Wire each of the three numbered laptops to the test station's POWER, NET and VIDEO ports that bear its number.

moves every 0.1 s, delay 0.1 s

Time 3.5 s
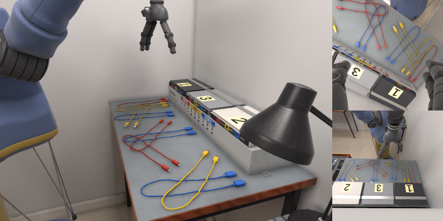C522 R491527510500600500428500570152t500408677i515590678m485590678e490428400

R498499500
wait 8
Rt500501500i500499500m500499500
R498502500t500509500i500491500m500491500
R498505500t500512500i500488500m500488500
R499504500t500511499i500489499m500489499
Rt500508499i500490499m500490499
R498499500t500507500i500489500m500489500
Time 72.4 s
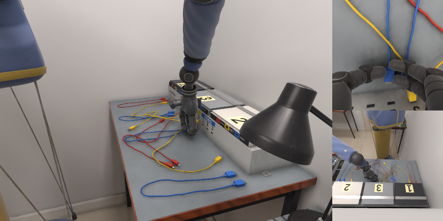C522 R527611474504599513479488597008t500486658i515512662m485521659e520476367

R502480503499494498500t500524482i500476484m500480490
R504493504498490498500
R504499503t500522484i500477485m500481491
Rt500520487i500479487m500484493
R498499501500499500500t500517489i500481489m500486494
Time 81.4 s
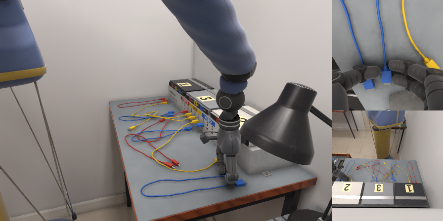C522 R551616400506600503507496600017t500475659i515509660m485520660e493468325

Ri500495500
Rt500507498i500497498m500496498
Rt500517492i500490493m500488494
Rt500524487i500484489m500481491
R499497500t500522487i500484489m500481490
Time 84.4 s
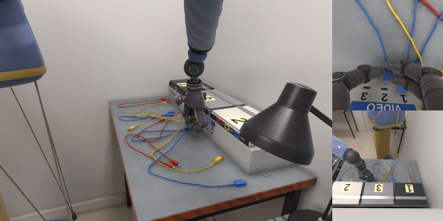C522 R532606465505600506464496593006t500482660i515505662m485516661e518474363

R499498499
hold
hold
hold
R501498501503501495500
R503498501506503490500
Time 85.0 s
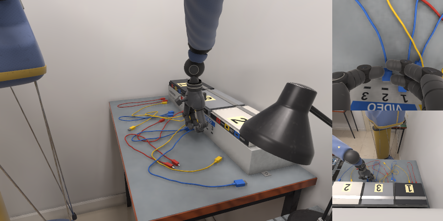C522 R532606465506600507464496593006t500482660i515505662m485516661e518473363

R504499501507503488500
R504499502507503489500
R504500502505502493500
R504502502
R503503502
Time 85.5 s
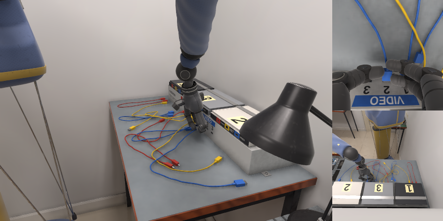C522 R536606466523596516467492594006t500482660i515505662m485516662e514474355

R502503501e501499502
R502501501
R502498501
R501497501
R502498501
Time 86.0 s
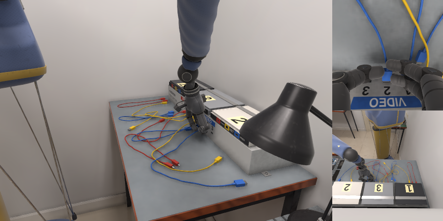C522 R537607466522596517467491594006t500482660i515505662m485516662e514474356

hold
hold
R501498501502500500500
R502498501503500500500
R502498501499500499500
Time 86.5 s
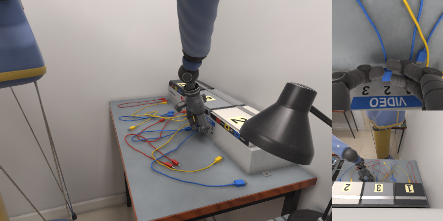C522 R537608467522596518467490594006t500482660i515505662m485516662e514474355

R502497502495500498500
R504498503497500499500
R505498503501501500500
R506497501502501500500
R508498501
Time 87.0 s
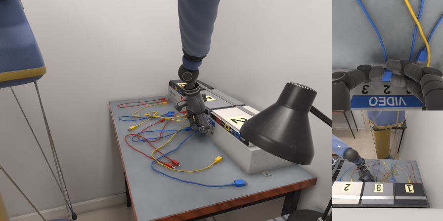C522 R538607467523596516467492594006t500482660i515505662m485517662e515474357

R507498502
hold
hold
R501498501t500526482m500476485
R499497500t500518487i500488489m500484489
R497494499t500501495i500508496m500500495
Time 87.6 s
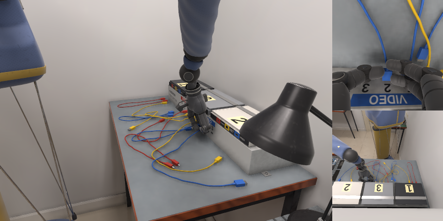C522 R539607467523596516468492594006t500482660i515506662m485516662e515474357

R495488499500499500500t500488500i500517498m500512498
R484476500500495501500t500485500i500523499m500514499
R473467503499490502500t500486502
R467470516498485503500t500494500i500510500m500505500
R467478533498482503500t500499500i500503500m500501500e512497523
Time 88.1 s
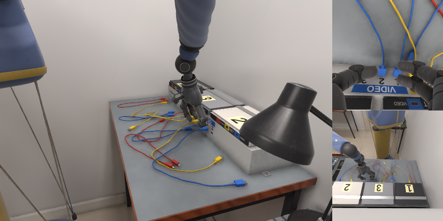C522 R530596469519597518455492589039t500468659i515529660m485530660e514472354

R472489548498482503500e521498541
R478496554498484503500e524499550
R480498555498486503500
R480498554498486502500
R480498555498486502500
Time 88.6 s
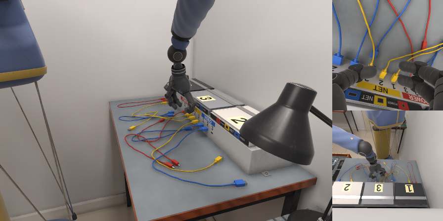C522 R517594497509598519432492573039t500468659i515530660m485530660e525472381

R480498555498486502500
R481499554498486502500e512502560
R482503552498486501500e509502560
R485511546498487501500e506505553
R487519537498489501500
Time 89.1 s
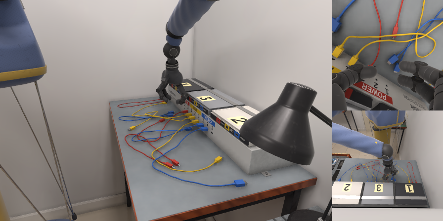C522 R509595522502599516417493555039t500469659i515530660m485530660e530473408

R490525526499490501500
R492528518500492501500
R495523511500494500500
R496515507500496500500
R497508503
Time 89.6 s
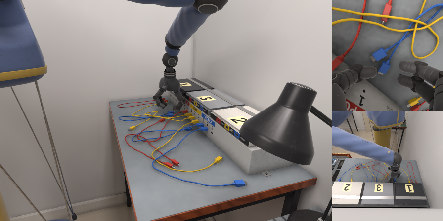C522 R505609534498599513409492541039t500469659i515530660m485530660e530480427

hold
R499498500
hold
R499499500t500501500
R501505500499501500500t500504499i500498500m500498500
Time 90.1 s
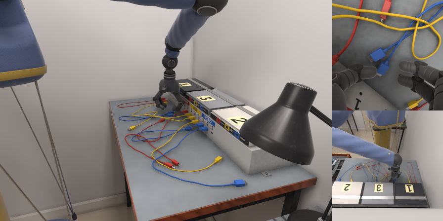C522 R504610534497599513409492541039t500469659i515530660m485530660e530481428

R502511500499502500500t500502500e499505507
R501513500t500504499i500498499m500497499
R499509500500501500500t500499500i500500501m500499500
R498504500
Ri500500501m500501501
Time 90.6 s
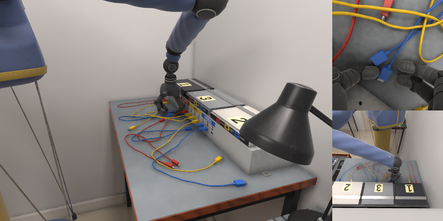C522 R505615534497599512410492543034t500472657i515528660m485528659e530483429

Rt500498502
Rt500498502
hold
hold
hold
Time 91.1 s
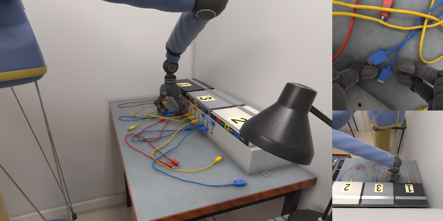C522 R505615534497599512410492543036t500470659i515528660m485528660e530483429

hold
Rt500506500i500495500m500495500
hold
Ri500495500m500495500
Rt500503500i500495500m500495500
Ri500495500m500495500
Rt500503500i500495500m500495500
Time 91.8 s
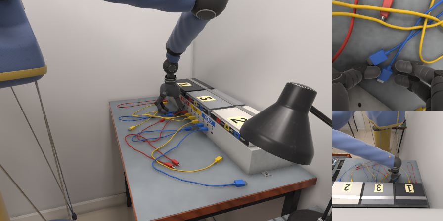C522 R505615534497599512410492543024t500476659i515522660m485522660e530483429

Rt500504499i500495500m500495500
Rt500504499i500495500m500495500
Rt500504500i500495500m500495500
Rt500499500i500494500m500495500
Ri500494499m500500499
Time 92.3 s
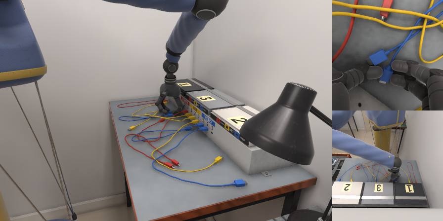C522 R505615534497599512410492543014t500479659i515515661m485516661e530483429

Ri500494499
Ri500494499
Ri500494499m500501500
Ri500494499
Rt500503499i500499499
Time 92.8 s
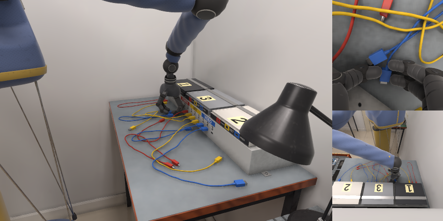C522 R505615534497599512410492544013t500478659i515509661m485516660e530483429

Rt500512495i500493496m500493497
Rt500521488i500486490m500485492
Rt500526483i500479486m500479488
Rt500526483
R499496500
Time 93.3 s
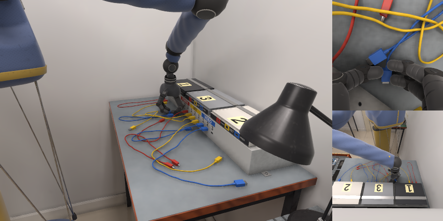C522 R505615534497599513410492543009t500481659i515508661m485516659e530483429

R499489500t500526482i500479485m500478488
R495477495500502500500t500526482i500478485
R489465487500506500500
R488459476501510500500t500526482i500477484m500476486e502480470
R491461467501512500500
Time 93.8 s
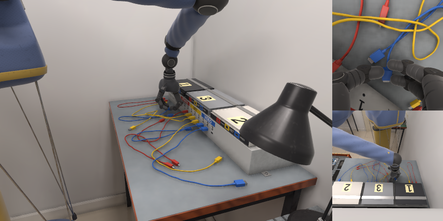C522 R503604530498599513413492549008t500482659i515508662m485516661e531477421

R499470460501512500500
R509482454500512500500
R517491451500512501500
R520496451501511501500e489495441
R521499451501510500500
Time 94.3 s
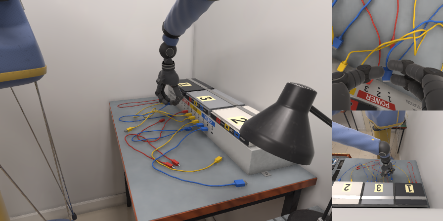C522 R506594510501599515425491565008t500482659i515508662m485516661e529473399

R521499451500510500500
R521499451500511500500
R521498452500511500500
R521498451500510499500
R521499451501510499500
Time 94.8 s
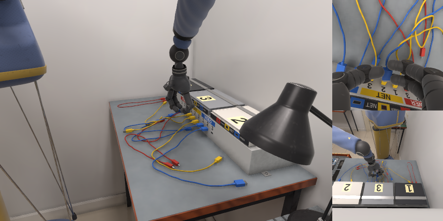C522 R518594484504599516439489579008t500482659i515508662m485516661e521472370

R521502453501510499500
R521505456501511499500
R519512464500511499500
R516521473500510500500
R512523484501508499500
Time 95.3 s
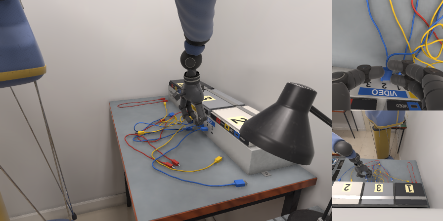C522 R530597460508598517455489589008t500482659i515508662m485516661e510471348

R508519490501506499500
R504512495500504499500
R500504498500502500500
R498499500
hold
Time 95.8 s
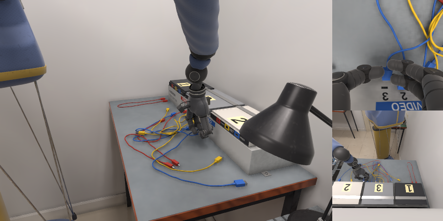C522 R535606455510598517465488593008t500482659i515508662m485516661e508472346

hold
hold
hold
R498498501e502497503
hold
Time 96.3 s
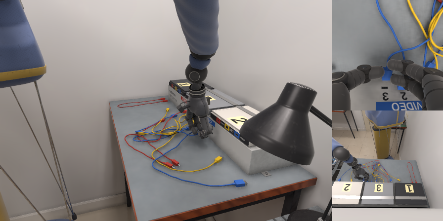C522 R535606455510598517464488593008t500482659i515508662m485516661e508472346

R499498501
hold
hold
hold
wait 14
R506497502501502496500
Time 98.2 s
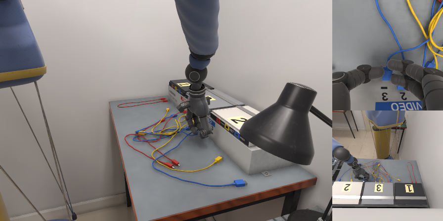C522 R535606455510598517464488593008t500482659i515508662m485516661e509471346

R512497504501503492500
R510499503
R506501502
R504503501500500499500
R503503501
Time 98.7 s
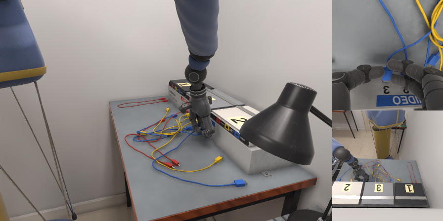C522 R540606456517597517466489593008t500482659i515508662m485516661e510472347

R502501501
R501498501
R501498501
R502498501
hold
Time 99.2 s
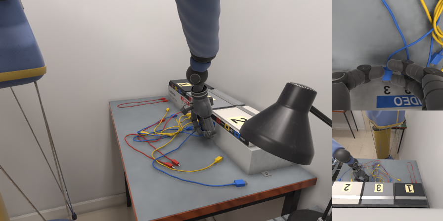C522 R541607457517597517466490593008t500482659i515508662m485516662e510472348

hold
R502498501502500500500
R502497501503500501500
R502497501499500499500
R502498502495500498500
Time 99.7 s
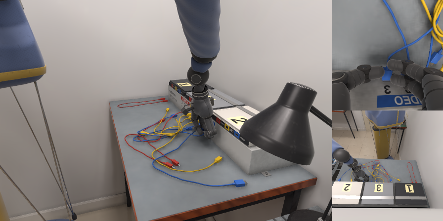C522 R541607457516597519466487593008t500482659i515508662m485516662e509472347

R503498503497501498500t500526481i500476483m500475485
R505498503501501500500
R506498502503500500500
R507498502
R505498502
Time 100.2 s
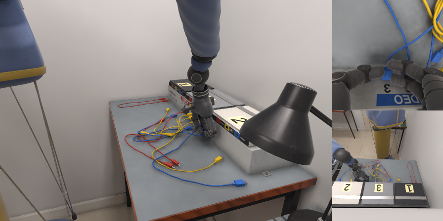C522 R542607457517597517466489593008t500482659i515508662m485517662e510472349

hold
hold
R501498501t500524484i500479485m500478487
R499497500t500511492i500494492m500490493
R498493500t500496499i500512497m500505497
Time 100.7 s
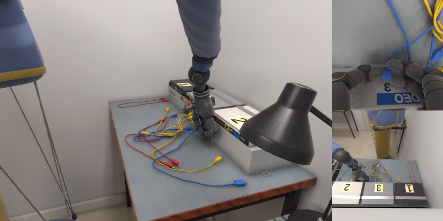C522 R543607457518597518466489593008t500482659i515509662m485517662e510472348

R496486501499499500500t500490499i500517497m500510498
R491471508498495501500t500488500i500518499m500511499
R485462518497491502500i500511501m500508501
R480469536496489502500t500497500i500504500m500503500
R474484551496489502500e527498548
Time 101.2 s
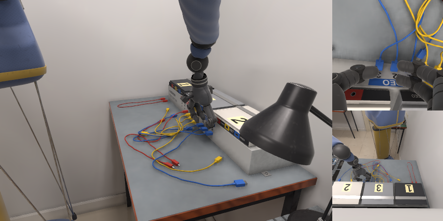C522 R537595465514598516456491590034t500471658i515527660m485527660e513471352

R472494558496489502500t500501500m500499500
R471497558496490502500
R470499557496491502500
R470499556497491502500e521503564
R470499555497491502500e518501563
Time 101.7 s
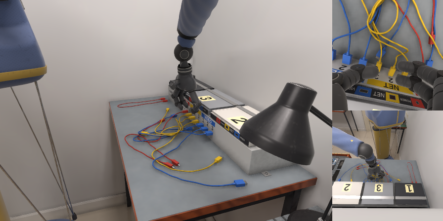C522 R524594492509599512443495582032t500472658i515527659m485526660e524471379

R472501554497491501500e514504565
R474508550497491501500e510509561
R478517542497492501500e506512554
R484526529498494500500e503513540
R489530520499495500500
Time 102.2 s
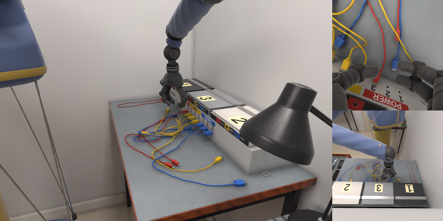C522 R510601519505600507430499571032t500472658i515527659m485526660e531475417

R492525511499496500500
R494517507500497500500
R497507504
hold
hold
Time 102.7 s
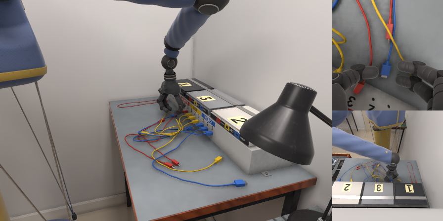C522 R508610523505600506427499568032t500472658i515527659m485526660e530480424

hold
R499499500t500500501i500500501
hold
R499499499
hold
R499499499
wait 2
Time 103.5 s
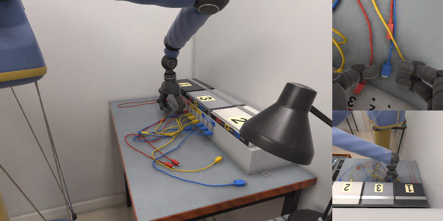C522 R508610522505600506427499568032t500472659i515527660m485526660e530480423

hold
R499506501500502500500
R499513502500503501500
R499514501500503501500
R499510501500501500500
R498506500
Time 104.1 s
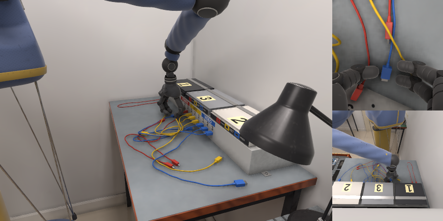C522 R509614523504600506429499571032t500472659i515527660m485526660e530483425

hold
R498501500
Rt500499500
Rt500504500i500495500m500496500
Rm500495500
Rt500504501i500495500m500495500
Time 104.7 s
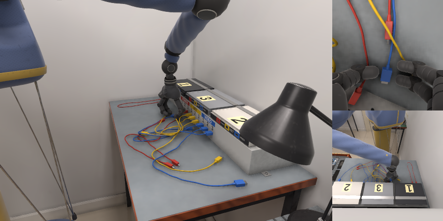C522 R509615523505600505429500570030t500473658i515526660m485526660e530484425

Rt500503501i500495500m500495500
R498500500i500495499m500495500
Rt500503500i500495500m500495500
Rt500504500i500495500m500495500
Rt500504500i500495500m500495500
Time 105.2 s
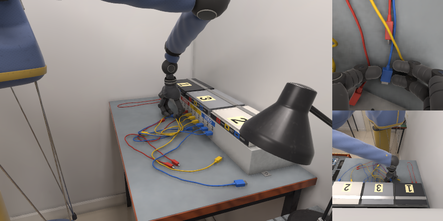C522 R509616523505600505429500570017t500478659i515518660m485517660e530484425

Rt500499500i500495500m500501500
Ri500495500m500501500
Ri500495500
Ri500495500
Ri500495500
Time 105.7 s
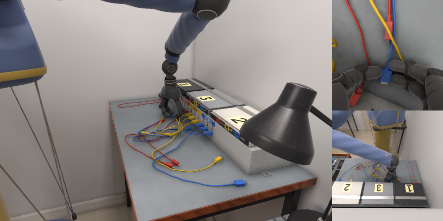C522 R509616523505600506429499570014t500477658i515511660m485517660e530484425

Ri500494500
Rt500507498i500496497m500496498
Rt500517493i500489493m500488494
Rt500525486i500483487m500481489
Rt500526484i500480486m500479488
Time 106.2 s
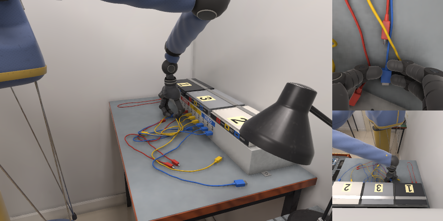C522 R509616523505600506429499570009t500480658i515508660m485516660e530484424

R498498501m500478488
R498491501
R498482500500500500500t500525483i500479486
R500466497500502500500e502482491
R502453493500505500500e502475487
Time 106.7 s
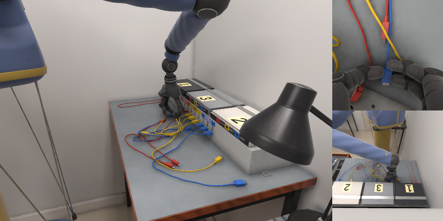C522 R509612523504600506429499570009t500481659i515508661m485516660e530482424

R504449485500507501500e501476477
R507454475500508501500e500478465
R511467462500510501500
R514481452500511501500
R516491447500511501500
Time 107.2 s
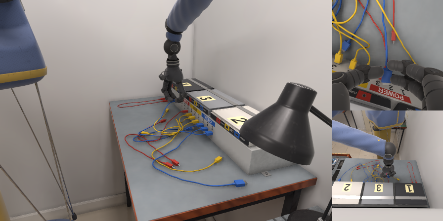C522 R512591512504600506439498579009t500481659i515508661m485516660e530470408

R516496447500511500500e488497442
R516497448500511500500e486496446
R515497454500510501500e485498452
R513498469500510501500e489500465
R512497484500509500500
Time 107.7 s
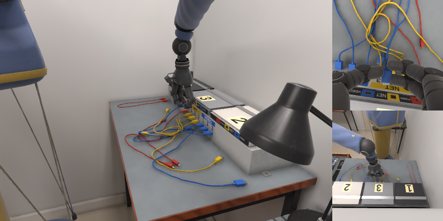C522 R522588483504600506458496590008t500481659i515508661m485516660e523468376

R507499495500506500500
hold
hold
hold
hold
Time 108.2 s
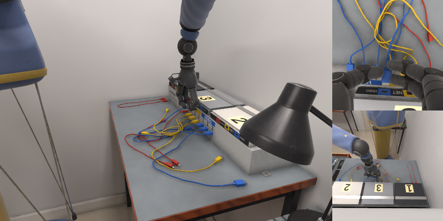C522 R525588481504600507464495593008t500481659i515508661m485516660e523468374

hold
hold
R498498501
hold
hold
hold
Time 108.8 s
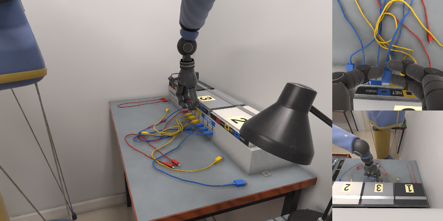C522 R525588481504600507464495593008t500481659i515508661m485516660e523468374

R503499501499501501500
R509499503498501502500
R512500505497501502500
R512500504498502502500
R508501503499501501500
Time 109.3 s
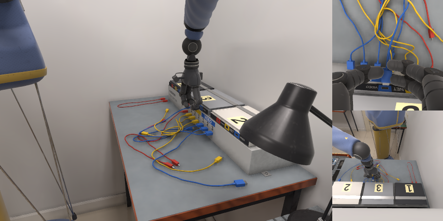C522 R529588482501600504466497594008t500481659i515508661m485516660e524468378

R505502502
R503503501
R502503501
R501501501
R501498501
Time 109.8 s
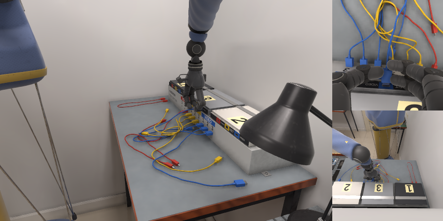C522 R532590483501600503466497594008t500481659i515508661m485516660e525469380

R502497501
R502498501
hold
R501498501
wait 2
R501498501502501500500
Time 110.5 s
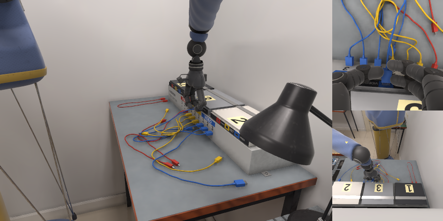C522 R533590483501600503466497594008t500481659i515508661m485516660e525469380

R502498501503501501500
R502498501499500500500
R503498502495500498500
R504498503
R505498503501500500500
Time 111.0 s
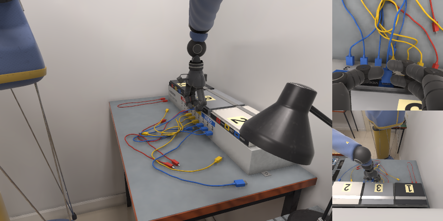C522 R533590483501600501467500594008t500481659i515508661m485516660e525469382

R506497502
R507498502
R507498503
hold
hold
